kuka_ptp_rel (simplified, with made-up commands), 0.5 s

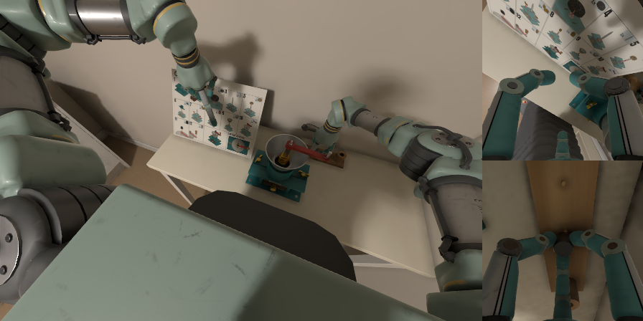R joints 79 14 -105 52 -111 82 -131, 619 -133 29, 0 0 -100, 84 -54 0, 21, tips 0 -18 146, 16 9 146, -17 10 146. L joints 118 60 -109 123 -124 98 13, 471 304 299, 31 6 -95, 90 -35 28, 78, tips 0 19 146, 17 -10 147, -90 -52 134. Torso joints 477. Base. Camera 91 27 638, 49 20 -85, 37 -93 0

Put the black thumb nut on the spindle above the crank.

R: PTP_REL {A1 10.82, A2 1.31, A3 -0.77, A4 13.16, A5 1.84, A6 7.49, A7 -4.24}
R: GRIP(6.6)
L: PTP_REL {A1 0.02, A2 0.07, A3 -0.01, A4 0.05, A5 -0.01, A6 0.00, A7 -0.02}
L: GRIP(78.5)
